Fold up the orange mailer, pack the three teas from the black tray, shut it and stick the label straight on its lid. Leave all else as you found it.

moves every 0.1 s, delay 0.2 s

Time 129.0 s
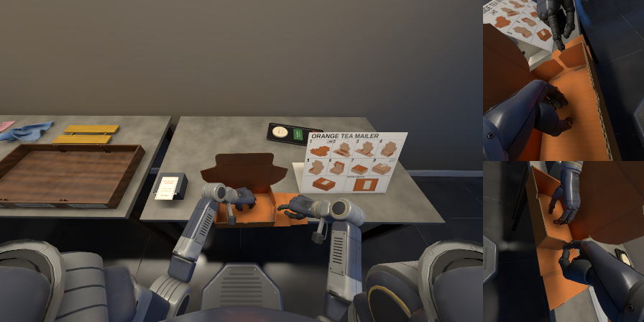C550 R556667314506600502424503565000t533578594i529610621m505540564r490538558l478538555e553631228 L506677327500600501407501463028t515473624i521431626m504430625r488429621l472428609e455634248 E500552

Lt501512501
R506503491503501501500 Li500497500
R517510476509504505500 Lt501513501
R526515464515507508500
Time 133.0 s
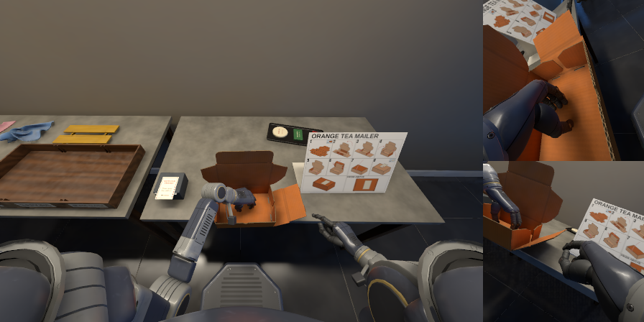C550 R581667300456584532489459591000t533578594i529610621m505540564r490538558l478538555e548625213 L506677327500600500407500463032t515478625i521430625m504430625r488429621l472428609e455634249 E500552

Lt500496500
Lt500495500
Rt500498502i499500500
Rt499485515i497499501m500498511r500499503l500499501 Lt500495500
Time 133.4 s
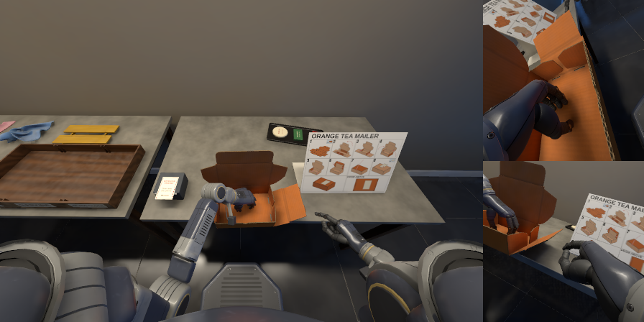C550 R582666300453583529491462592000t533578594i529610621m505540564r490538558l478538555e551627217 L506677327500600501407500463033t515478624i521430625m504430625r488429621l472428609e455634249 E500552

Rt494455530i495498502m500510540r500497525l502496514
Rt487429529i494495503m499541557r497526558l500505540 Li499501501
Rt487430516i495496502m499565547r497555560l496539552 Lt500495500
Rt487450501m499557522r498564537l491569533
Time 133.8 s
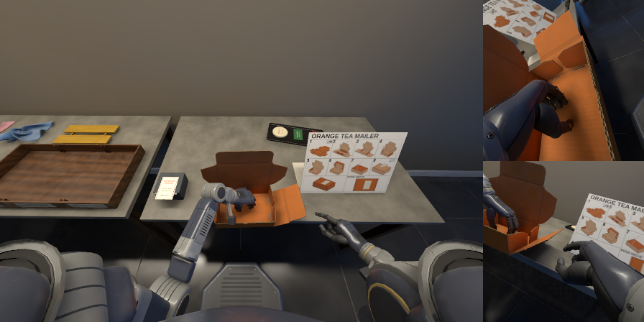C550 R582666300453583529491462592007t530553616i525609623m505540590r490534573l479534563e550627217 L505677327500600500407500463032t515477624i521430625m504430625r488429621l472428609e455634249 E500552

Rt493473495l496558510 Lt500494500
Rm500511499r500518499l496533494
Rm500504500r500512498l500511495 Lt501493499
Rt499501500i500499500m500499500r500506499l500503499
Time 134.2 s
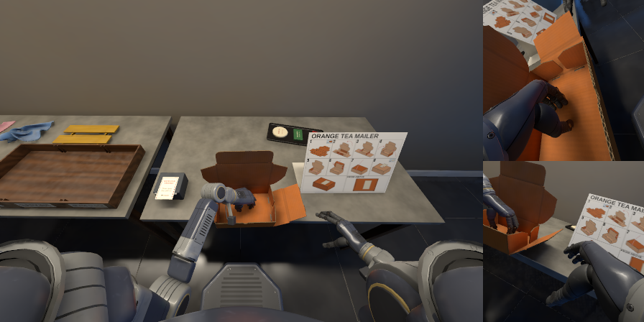C550 R582666300453583529491462592096t516491624i521606624m504603625r488597623l472597606e550627217 L506677327500600500407500463032t514477625i521431626m504430625r488429621l472428609e455634249 E500552

R495500506t499515501i500486501m500489500r500492499l500493504 Li500500499
R489500515t500518501i500484501m500488500r500489500l500490505
R483501522t500515501i500485501m500488500r500489500l500492504
R480501525i500494500m500494500r500496500l500492503
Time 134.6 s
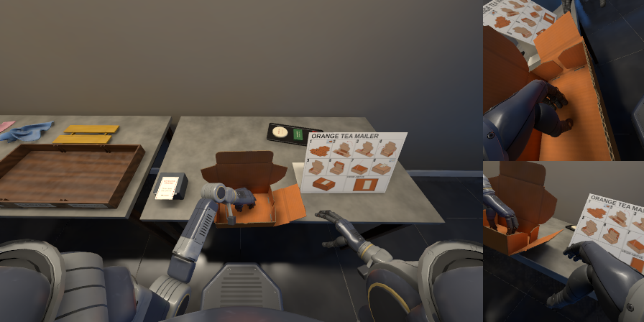C550 R580666302453583529491462592087t515496624i521597625m504599625r488598622l472599605e550627217 L506677327500600500407501463029t515475624i521431625m504430625r488429621l472428609e455634249 E500552

R479501522i500496500m500495500r500496500l500496501 Lt501498500
R478501516m500495500r500496500l500497501 Lt500499500
R476494509t500506500i500498500m500499500r500496500
R474482503t500501500i500500501m500497500 Lt500500501
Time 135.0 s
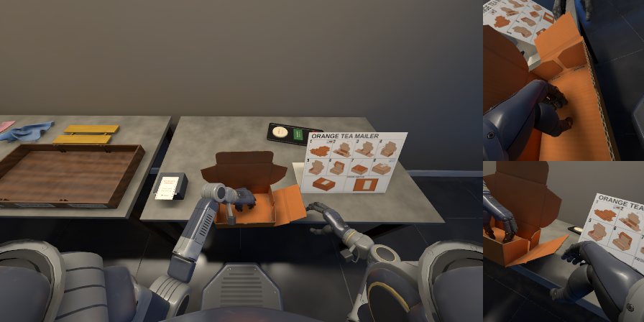C550 R572667311453583529491462592067t515507624i521587625m504590625r488591622l473587610e550627217 L506677327500600500407500463028t515473624i521430625m504430625r488429621l472428609e455634248 E500552

R476478501499496499500i500501500l499503499 Lt500501500
R483482501498490497500
R488487503497484496500 Lt500502500
R490488505498480495500t500499500l500503499 Lt500502501
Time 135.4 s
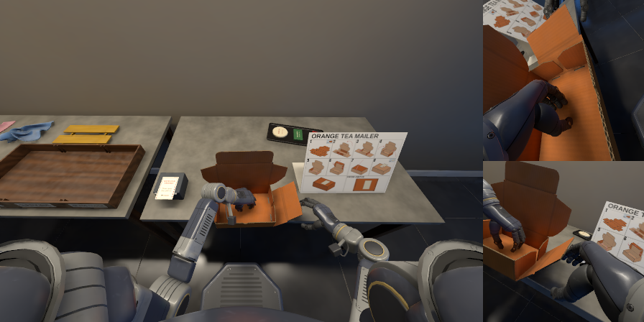C550 R562660313453584526486464592063t515508624i521587626m504587625r488588622l473587610e551625212 L506677327500600500407500463027t515473624i521430625m504430625r488429621l472428609e455634249 E500552

R484487505502479493500 Lt500503501i501500501
R475486504507480490500i500499500
R473488503509483490500 Li500499501
R476492502508486493500 Lt499503501
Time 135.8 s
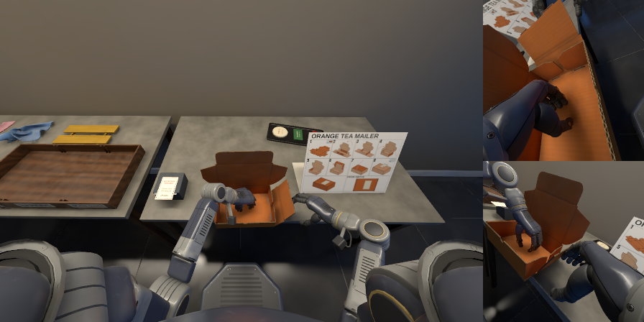C550 R555655314456589514457466584064t515508624i521587625m504586625r488588622l473588609e554629221 L506677327500600500407500463028t516474624i521432625m504431625r488429621l472428609e455634248 E500552

R480496503506487495500 Li500498501
R482498504505487496500i500501500 Lt499504501i500497500
R482500505507483495500
R481503507509477494500
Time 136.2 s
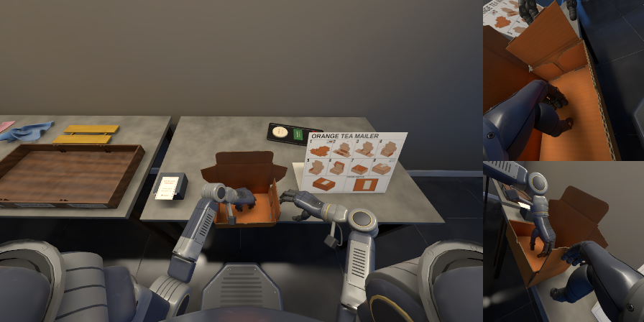C550 R546652315463592515436463568063t515508624i521585625m504586625r488588622l473589609e556630223 L506677327501600501407501463028t516474624i521432626m504431625r488429621l472428609e455634248 E500552

R481507509509474494500 Lt499505500
R481511509509473495500i501503500 Lt499505500
R483515508506476497500 Lt499505501
R487516506503481499500i501505500 Lt499505501
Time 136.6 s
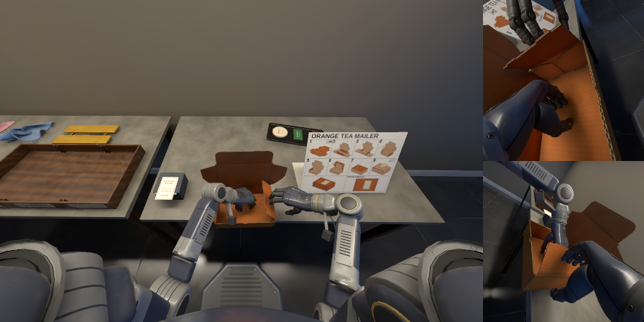C550 R538654319466593514415463537062t515508624i520583625m504586625r488588622l473589609e555633234 L506677327500600500407500463029t515475624i521431625m504431625r488429621l472428609e455634248 E500552

R491515505501486500500i501505500
R493513504499489500500 Lt498506501i500498501
R495509502499492500500
Ri500499500
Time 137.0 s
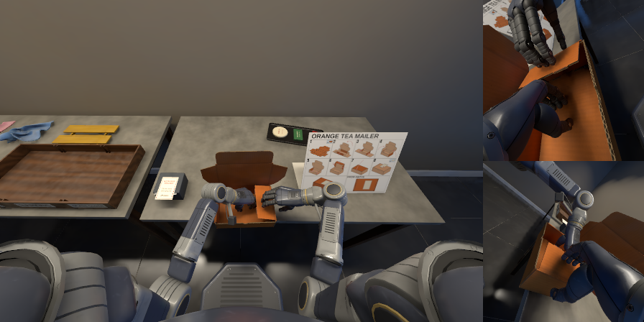C550 R533660321463593509408462512064t515508624i521588625m504586625r488588622l473589609e550634247 L506677327500600500407501463029t515475624i521431625m504431625r488429621l472428609e455634248 E500552

Ri500498500m500501501 Li500497501
Rm500502501 Lt498506502
Ri500498500m500500501
R498506500499496499500t500505500i500494500m500495500r500496500l500497500 Lt498507501
R496512501497490499500m500495500l500497500 L497509498t498508501
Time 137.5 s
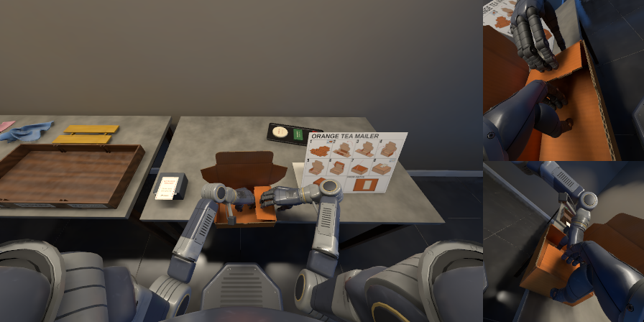C550 R533662321462592506408462507064t515507624i521587625m504586625r488588622l473589609e549634251 L506677327501600501407501463029t515475624i521431626m504431625r488429621l472428609e455634248 E500552

R496514501496490495500i500494500m501495501r500496500l500498500 L497510499
R497511500498495488500t500504500i500495500m500496501r500495500l499502499 L497511499m500498501
R498509500500499485500t500504500i500495500m500501501r500495500l499503498 L497512498t498509501
R499511499500501486500t500504500i499500500r500495500l499507498 L497513498i500497500m500496501
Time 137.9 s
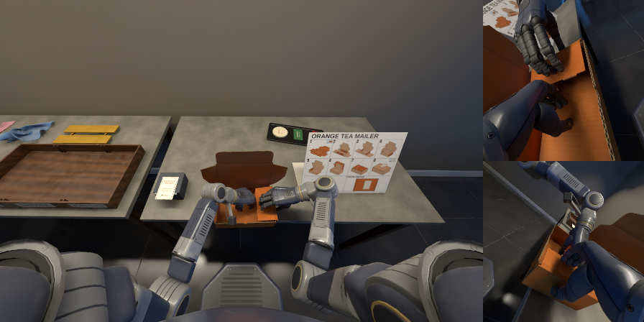C550 R532665322464593500407464498055t515512625i521581625m504582625r488584622l474583611e548633257 L506677327501600501407501463028t515475624i521430626m504432625r488429621l472428609e455634248 E500552

R501511500500501488500t500504500i500501500r500495500l499508498
R502509500500500490500t500504500r500495500 Lm500499500
R502508501500500493500t500504500r500495500 L495513498
R502508501500501496500t500504500r500500499
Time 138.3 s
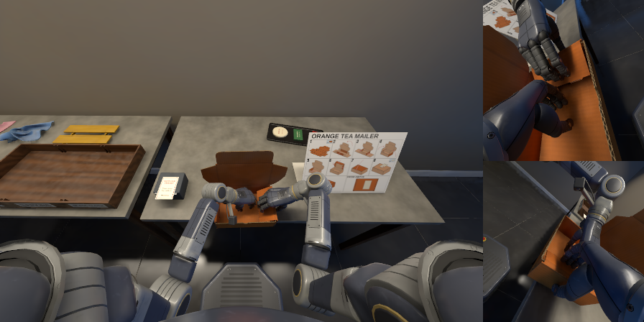C550 R532669322483598500402483497050t515516625i521580625m504582626r488578622l473586610e548634255 L506677327500600501407501463031t515476624i521430625m504430626r488429621l472428609e455634249 E500552

R502508500500501498500t500504500
R502508500500500499500t500504500
R502507500500500499500 Lm499499500
R502506501500500498500t500503500r500500501
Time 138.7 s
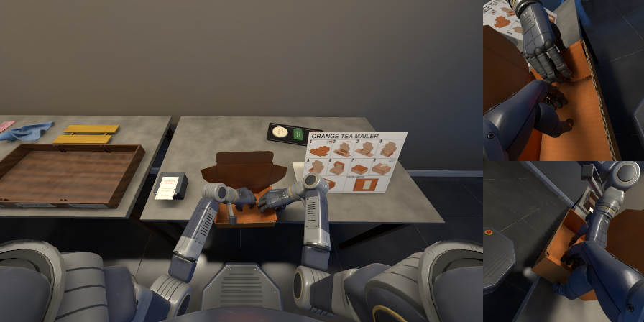C550 R533672322489599500401489497046t515521625i521580625m504582626r488577621l472590609e549634254 L506677327500600501407500463031t515476624i521430625m504430625r488429621l472428609e455634249 E500552

R502505500500500497500t500503500 Li500498500
R502504500t500503500 Lt497508501
R501503500500500498500t500503500
R502502501500500497500t499503500 Lm501500500
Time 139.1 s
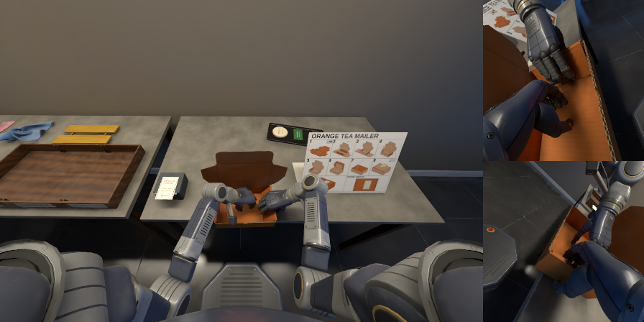C550 R534675322492600500400492497042t515524625i521581625m504582626r488579622l472590609e549634254 L506677327500600501407500463031t515476624i521430625m503430625r488429621l472428609e455634249 E500552

Rt499503500
Rt500503500 Li500499501m501501500
Rt500503500
Rt500503500
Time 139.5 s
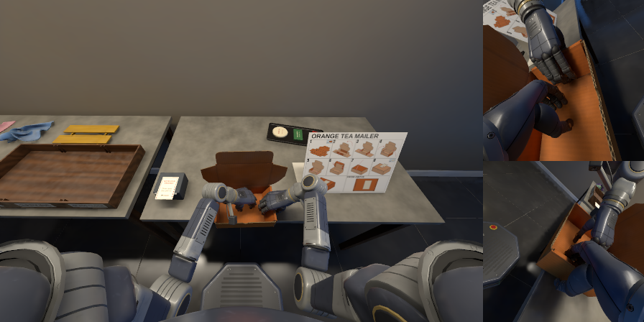C550 R535675322495600500400495497039t515528625i521581625m504582626r488579622l472590609e549634254 L506677327500600500407500463031t515476624i521430625m504430625r488429621l472428609e455634249 E500552

Rt500503500 Li500499500
hold
Rt500502500
Rt501513498i500501500m500490500
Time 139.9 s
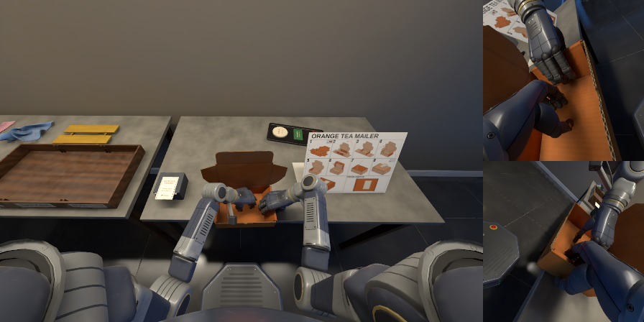C550 R535675322495600500400495497035t515532625i521581625m504582626r488579622l472590609e549634254 L506677327501600501407501463031t515476624i521430625m504431625r488429621l472428609e455634249 E500552

Rt504525491i500494500m499492502
Rt505532487i500490501m500485496 Lt497507501
Rt505532485i500491501m500484496
Rt504532485 Lt497506501
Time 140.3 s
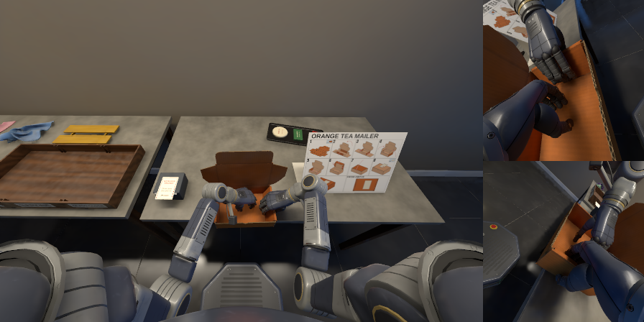C550 R535676322495600500400495497025t516538624i521578625m503578627r488578622l472590609e548634254 L506677327500600500407500463031t515477624i521430625m504431625r488429621l472428609e455634249 E500552

Rt504532484 Li501499501
Lt497505502
hold
Rt504531484i500493499 Lt497504501
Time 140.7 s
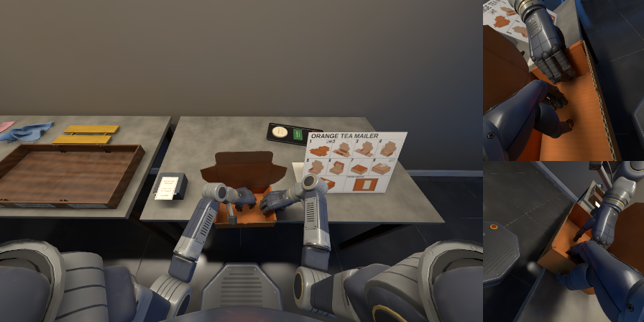C550 R535676322495600500400495497022t516541624i521578627m503577627r488578622l472590609e548634254 L506677327500600501407500463031t515477624i521431625m504431625r488429621l472428609e455634249 E500552

Li500499500
hold
hold
Lt497504500
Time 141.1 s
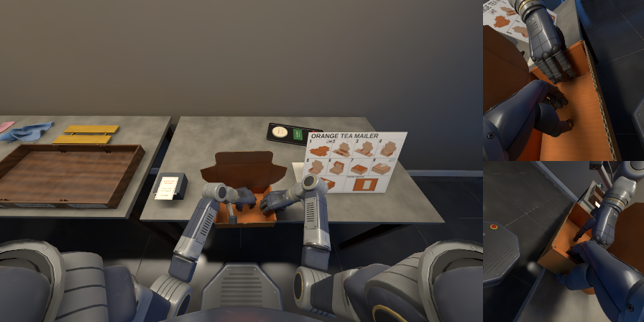C550 R535676322495600500400495497021t516541624i522577626m503577627r488578622l472590609e548634254 L506677327500600500407500463031t515477625i522430626m504431625r488429621l472428609e455634249 E500552

Li499499500
hold
R496497500 Lt498503501
R496495500
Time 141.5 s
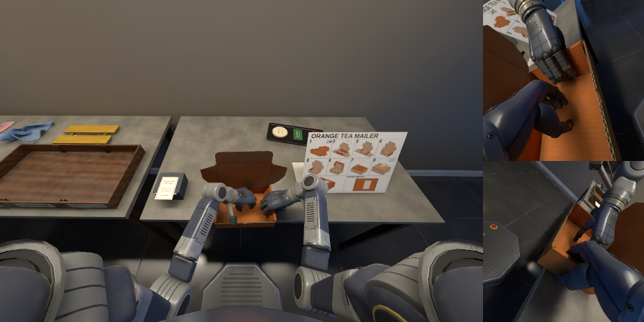C550 R535676322495600500400495497021t516541624i522577626m503577626r488578622l472590609e548634254 L506677327500600500407500463032t515477624i521431625m504431625r488429621l472428609e455634249 E500552

R496493500
R496492500 Lt498503501
Rt505529484
Rt505528485i500494499 Lt499501500
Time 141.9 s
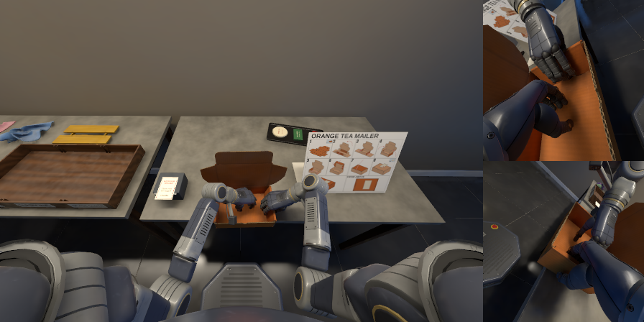C550 R536675321495600500400495497017t516543623i522576626m503575626r488578622l472590609e548634253 L506677327500600500407500463032t514477625i521431625m504431625r488429621l472428609e455634249 E500552

Rt505529484
hold
Rt503518491i499496499m501497499
Rt504519488i500492500m501490500 Lt500499501
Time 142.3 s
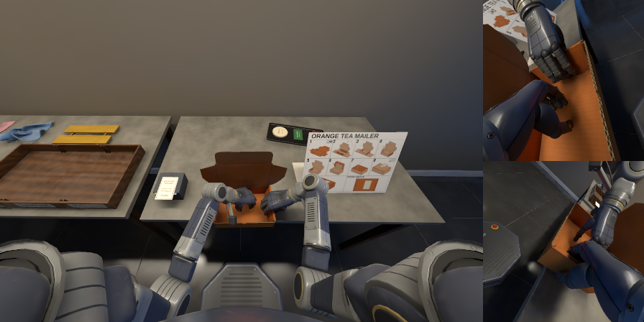C550 R536675321496600500400496497014t516545623i522575626m503574626r488578622l472590609e548634253 L506677327500600500407500463032t514478624i521431625m504431625r488429621l472428609e455634249 E500552

Rt505523486 Li500497501
Rt505528483 Lt500498501
Rt505532480
Lt501498500i501497500
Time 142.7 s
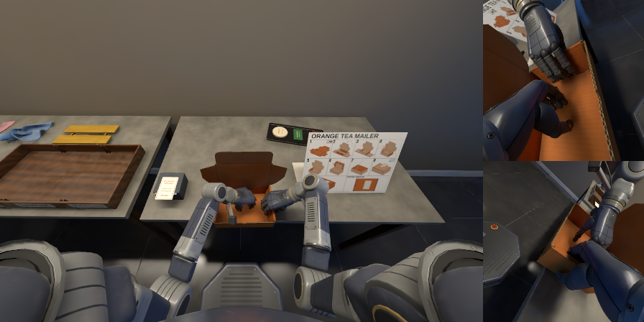C550 R536674321496600500400496497014t517544622i522573627m504572628r488578622l472590609e548634254 L506677327500600500407500463032t514477625i521431625m504431625r488429621l472428609e455634249 E500552

Rt504532480m500490498
hold
hold
Li500498501
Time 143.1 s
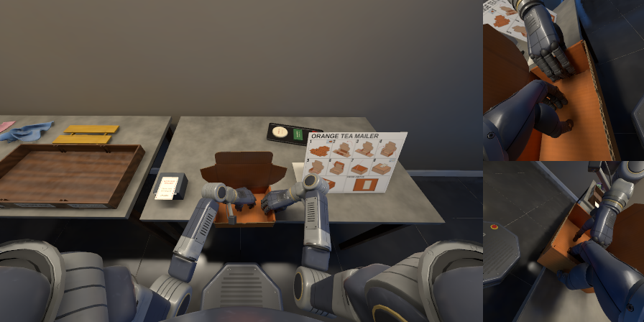C550 R536674321495600500400495497013t517545622i522573627m503573629r488578622l472590609e548634254 L506677327500600500407500463032t515477624i521430625m504431625r488429621l472428609e455634249 E500552

Lt500498500
Lm499499500
Lt501497500
Rt503518491i499498499m501498498
Rt503519490i499489499m501486497 Lt501496500i499498501
hold
Rm500487497
Rt502521489i500493499m500491497
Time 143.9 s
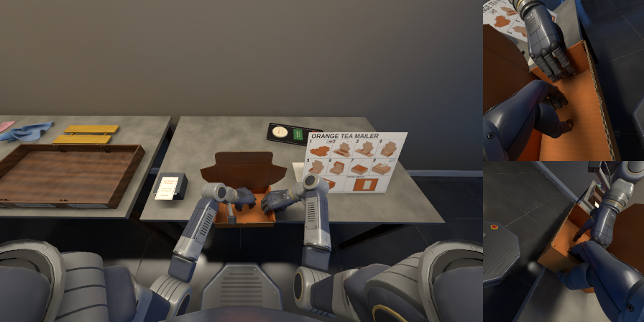C550 R536674321495600500400495497013t517545622i522573627m504573628r488578622l472590609e548634254 L506677327500600501407500463032t515477624i521431625m503430625r488429621l472428609e455634249 E500552

Lt501495500
Rt502521489 Lt502495500i500497500
hold
hold
hold
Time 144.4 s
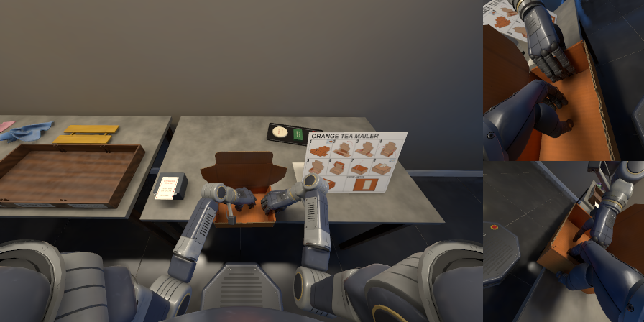C550 R536674321495600500400495497011t517543623i522569627m503569628r488578622l472590609e548634254 L506677327500600501407500463032t514477624i521430626m503430625r488429621l472428609e455634249 E500552

R497495501
R497494501 Li500499500
R497493501
R497493501 Li500499501
hold
R497494501 Lt502495500i499500501m501500500
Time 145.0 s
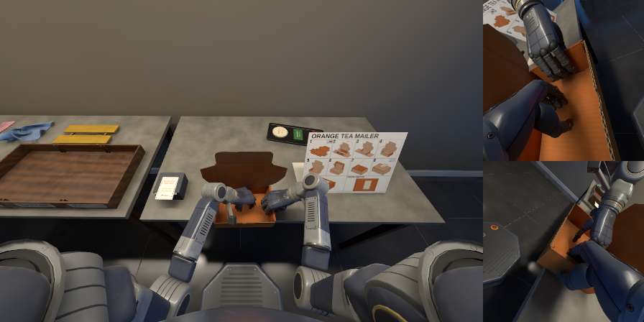C550 R536674321495600500400495497011t517543623i522569627m503569628r488578622l472590609e548634254 L506677327500600500407500463032t515476624i521429625m503430625r488429621l472428609e455634249 E500552

hold
hold
Rt501509496i499495498m501494497r500494499l498503499
Rt503520490i499490499m500489498r498491501l495495502
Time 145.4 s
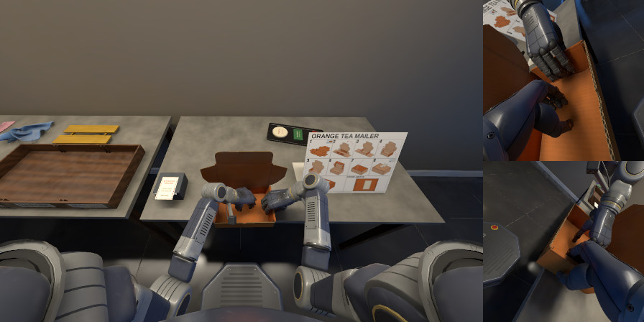C550 R536673321496600500400496497011t517544623i522569627m503569628r488578622l472590609e548634254 L506677327500600501407500463032t514477625i521430626m504430625r488429621l472428609e455634249 E500552

Rr499485496l498485504 Li500499500
Ri500492500m500490499r500485496l498485504 Lt503494499
Rt502522489r501485495l499485502
Ri500494499m501492498r501486494l501485501
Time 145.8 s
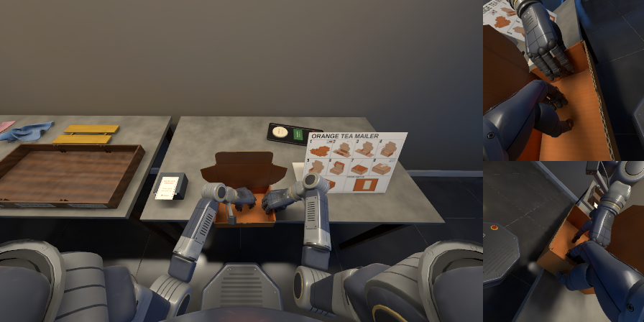C550 R536673322495600500400495497010t517542623i521568628m503567628r486569622l469585611e549634254 L506677327500600501407500463031t514476625i521430626m504430625r488429621l472428609e455634249 E500552

Rt501522489i500496499m500494498r501486494
Ri500497499m500496499r502486494
Rt501521490i499493499m500492498r502486493l501498500
R498497501
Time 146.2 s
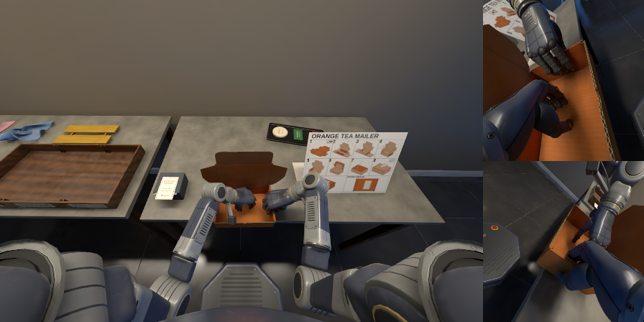C550 R536673321495600500400495497005t517543623i522563627m503562628r486561619l470564613e548634254 L506677327500600501407501463032t515476624i521430626m504430625r488429621l472428609e455634249 E500552

Lt503494500
Li499500500
R499498501498501500500t503522490 Li499501500
R499500503489501498500
R498503505479501496500e486493537
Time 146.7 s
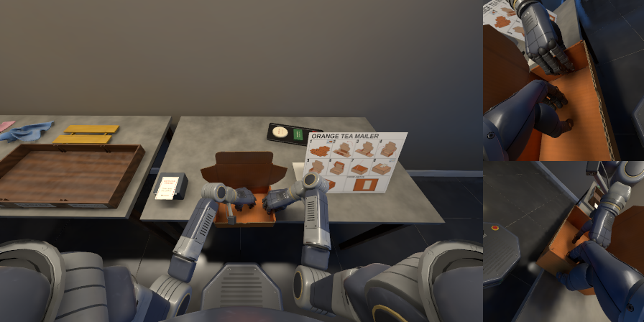C550 R536673322495600499400495496004t516542623i521561628m503561628r486560618l470563613e549634254 L506677327500600501407500463031t515476624i521429626m504430625r488429621l472428609e455634249 E500552

R498506506475501496500t502523489e486489543
R499509505475501496500i500494498r502490496e491488540
R500512504480501497500t500525488i500494498m501494498
R500514502486501498500 Lt504495499i500502499
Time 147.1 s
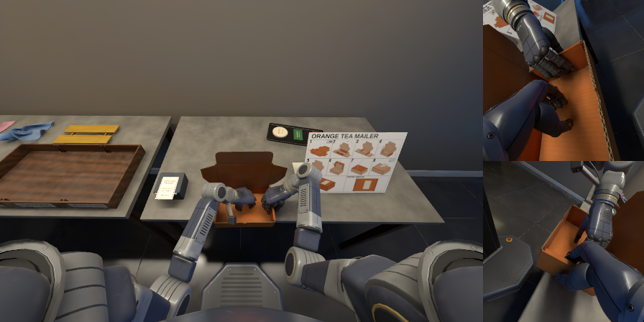C550 R535673322499598479400498497004t517540624i521560627m503559628r486558616l470563613e544631268 L506677327500600501407500463031t515476625i521429626m504430625r488429621l472428609e455634249 E500552

R501516501490501499500
R501517500492501499500t500525488
R501517499t498525488 Li501502500
Rt496526488 Li501502500
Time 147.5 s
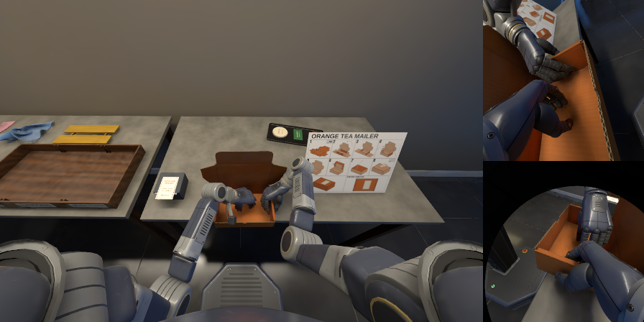C550 R535675323501589454400499496004t519540624i521559627m504559628r487557616l471563613e544627279 L506678328500600501407500463030t515475624i521430625m504430625r488429621l472428609e455634249 E500552

R501516499t495526487 Lt505497500m499501500
Rt493526487
Rt492526487 Lt505497500
Lt505498501i500502501
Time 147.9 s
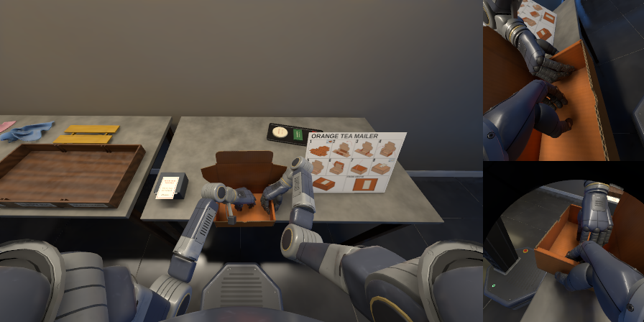C550 R535675324501589455400499495004t519540624i522559627m504559628r487557616l470563613e544627280 L506678328500600501407501463029t514475624i521430625m504430625r488429621l472428609e456634250 E500552

R501513498500503498500
R500510496511503498500
R500505494521503498500
R500501493528502498500t500525488
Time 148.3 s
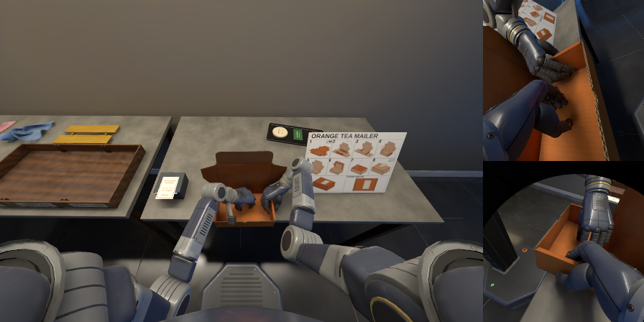C550 R535676324502591458400500495004t517540624i521559627m504559627r487557616l470563613e544628278 L506677328500600501407501463029t515475624i521432626m503431625r488429621l472428609e455634250 E500552

R499498493528501499500t502525489 L498503497i500499500
R499497495522501500500m500493497 L498484497
R499496497514501500500t505524489 L496464496501500498500t502499500i500499500
Ri499492498r502490495 L491454493503498494500t497502500i500499500
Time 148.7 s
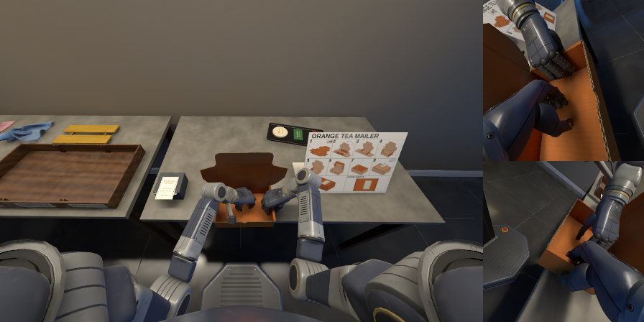C550 R535675321503600494400503497004t514540623i521560627m504560628r486558618l470563613e547633256 L506677327500600500407500463028t517474625i521432626m503431625r488429621l472428609e455634249 E500552

R500500498502500499500t503522490i499490497 L484456490504496490500t496503500
L478460489506495487500
R499500503500500500500 L473465492506493487500
R498500509499500500500 L468470498506490488500
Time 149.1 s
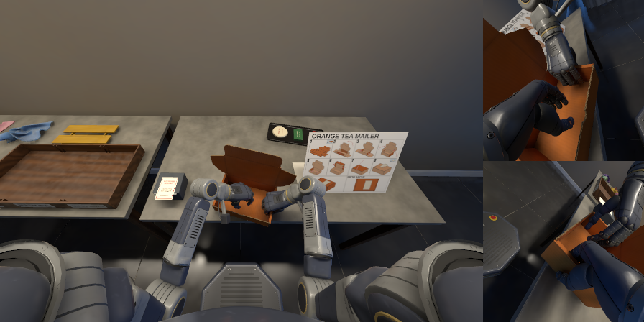C550 R535674321503600506400504498003t518542623i521564628m503558627r488552615l470563613e550634248 L502660324508600504408509461029t517474625i521431626m503431625r488429621l472428609e451634245 E500552

R497501519498500500500 L462474505507487489500
R496502529497501499500 L455477509507484490500
R495502534496501499500 L450479512508482491500e482492475
R495502535496500500500 L448480514509480492500e485491475
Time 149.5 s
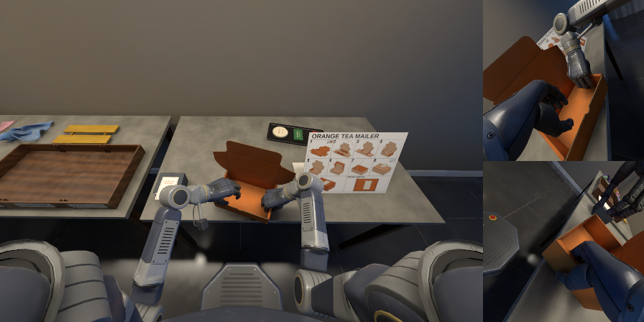C550 R534675326503600505400503498003t519543623i521564628m503558627r488552615l470563613e548634254 L489646324524596516418529450030t515476625i521431626m503431625r488429621l472428609e440632236 E500552

R496501530496500500500 L447482515509479493500
R497501522 L449484515508479493500
R499501513499500499500 L454485513507481494500
R500500505 L460486511507483495500
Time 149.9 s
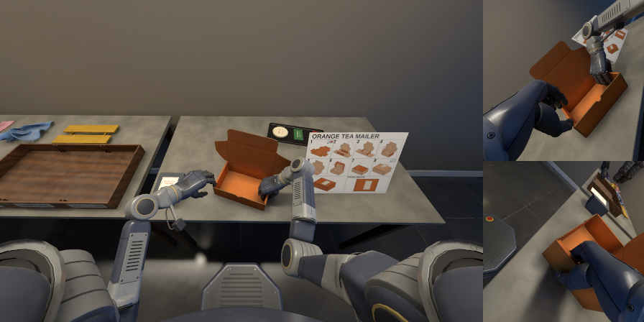C550 R532675340503600497400503498003t519543623i521564628m503558627r488551614l470563613e543629272 L467637331528589536441546434030t515476625i521431626m503431625r488429621l472428609e434629225 E500552

L472490508505488496500
R500500499501501500500 L487496503
hold
hold
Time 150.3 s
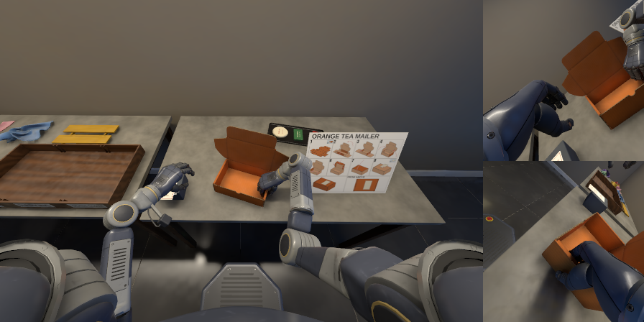C550 R532676343504600496400504498003t519543623i521564628m503558627r488551614l470563613e542627276 L450631337525583550462556426030t515476625i521431626m503431625r488429621l472428609e436628221 E500552

L501500499
hold
hold
R500500498
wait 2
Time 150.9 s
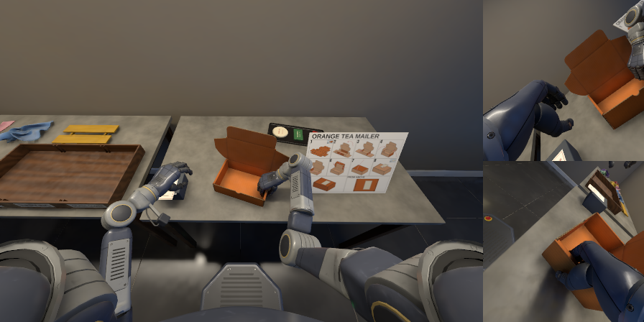C550 R532676343504600497400504498003t519543623i521564628m503558627r488551614l470563613e542628276 L449631337525583551463556426030t515476625i521431626m503431625r488429621l472428609e437628221 E500552

hold
B502498504
B510494514
B520487529
B531481543
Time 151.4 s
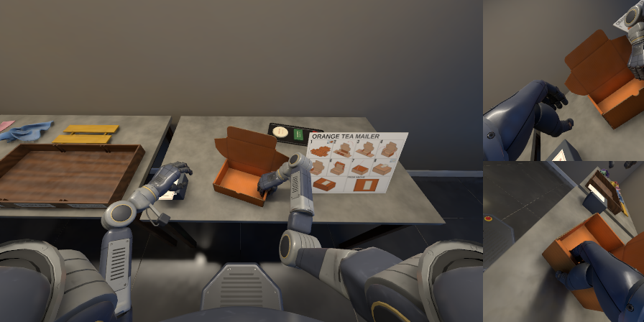C550 R532676343504600497400504498003t519543623i521564628m503558627r488551614l470563613e542628275 L449631337525583551463556426030t515476625i521431626m503431625r488429621l472428609e437628222 E500552

R503502503 B540476555
B547473564
B550471570
B551471571
